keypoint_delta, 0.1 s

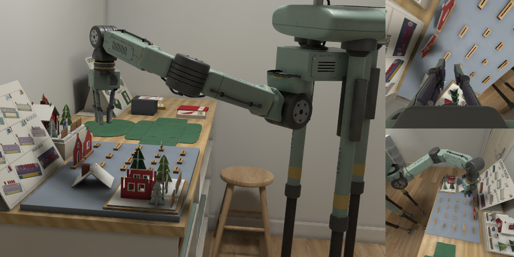R -257 346 1623, 0 100 0, 88 0 48, 20. Base. Camera 516, 1 22 98, 100 -5 0

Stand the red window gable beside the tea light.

R483499528498500507495500492 B500500500
